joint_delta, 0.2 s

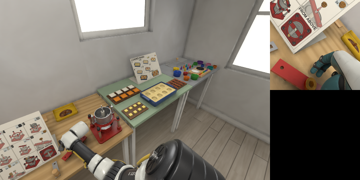R joints 25 2 73 6 -61 -7, 585 -238 41, 0 0 -100, 100 9 0, 43, tips 15 18 124, 24 75 126, 6 76 125, -10 40 66, -22 39 59. Torso joints 445. Base. Camera 38 -79 747, 43 -71 -56, -86 -52 0

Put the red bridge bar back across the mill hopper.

R497499479500527495490t500505500i500494500m500496500r501500500l500500500 B500500500
